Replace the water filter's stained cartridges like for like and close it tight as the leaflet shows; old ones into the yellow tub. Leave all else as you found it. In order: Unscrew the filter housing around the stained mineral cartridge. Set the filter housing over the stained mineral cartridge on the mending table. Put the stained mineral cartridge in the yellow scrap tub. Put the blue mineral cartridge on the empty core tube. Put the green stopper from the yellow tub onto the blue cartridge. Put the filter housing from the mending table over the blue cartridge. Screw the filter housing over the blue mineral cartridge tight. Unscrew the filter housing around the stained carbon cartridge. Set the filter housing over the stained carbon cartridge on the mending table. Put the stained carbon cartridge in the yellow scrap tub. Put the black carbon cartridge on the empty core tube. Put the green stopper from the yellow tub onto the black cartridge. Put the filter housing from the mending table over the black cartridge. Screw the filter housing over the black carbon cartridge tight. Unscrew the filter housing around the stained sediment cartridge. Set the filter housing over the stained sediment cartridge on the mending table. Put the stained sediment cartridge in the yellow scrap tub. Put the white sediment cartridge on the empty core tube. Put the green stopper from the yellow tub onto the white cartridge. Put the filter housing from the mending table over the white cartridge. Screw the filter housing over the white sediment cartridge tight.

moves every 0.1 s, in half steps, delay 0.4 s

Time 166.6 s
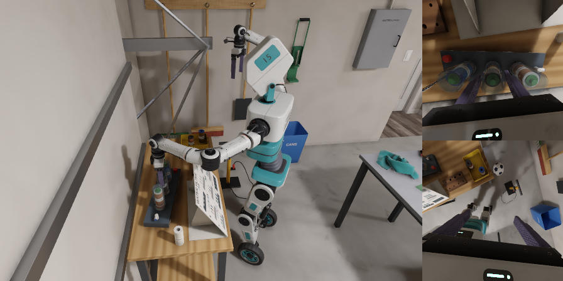C534 R542643645500600500545500589128e605610668 L432742503500600500514500401069e497673467

L500500500500386500500
L500500500500386500500
L500500500500386502500e504492499
L500500500500386502500
L500498500500384500500
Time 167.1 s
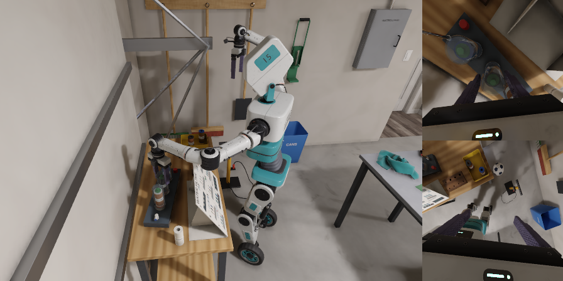C534 R542643646500600500545500589128e605610668 L432742503501600500590499457069e497674467

L500500500500384500500
L500502502500386500500
L500500500500386500500
L500498500500386500500
L500500500500386502500
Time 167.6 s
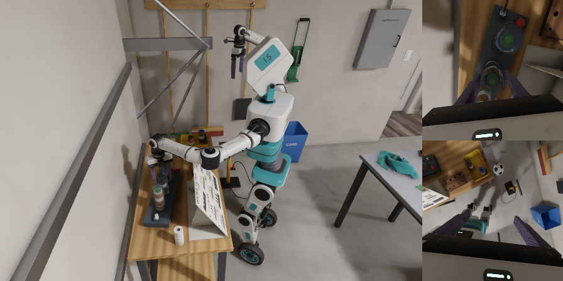C534 R542643646500600500545500589128e605610668 L432742503500600500580500560069e497673467

L500502500500386502500e502496498
L500500500500386500500
L500498500500386500500
L500500500500386500500
L500502500500386500500
